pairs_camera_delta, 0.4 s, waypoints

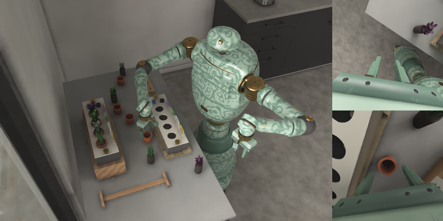R -116 121 1760, -1 69 73, -51 62 -59, 80. L 359 200 1463, 1 69 72, -60 -57 55, 38. Base. Camera 1438, 0 -69 -72

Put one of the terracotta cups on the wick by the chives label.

R: position x=+6 y=+21 z=+17 rotation rx=+0.2 ry=+0.1 rz=-0.1 | L: position x=+0 y=+0 z=+0 | base forward=+0 left=+0 turn_left=+0.0
